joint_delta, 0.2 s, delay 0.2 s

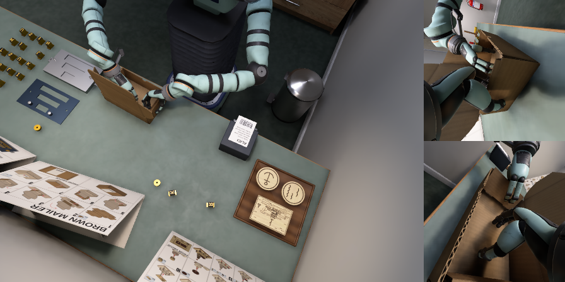R joints 69 38 -50 78 102 -71 -8, 591 -59 14, 1 1 -100, 34 94 1, 62, tips 12 1 104, 17 75 105, 3 76 105. L joints 63 42 -45 90 86 -58 -34, 613 68 41, 50 -5 -86, -3 100 -7, 21, tips 11 -20 103, 18 -52 104, 4 -55 104. Torso joints 176. Base. Camera 977 441 1022, -34 -9 -93, -46 88 8

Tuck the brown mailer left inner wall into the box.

R491492498486493508486497t502503500i500500500m500500501 L451505519532427572450479t504483496i499514496m500507499 T499
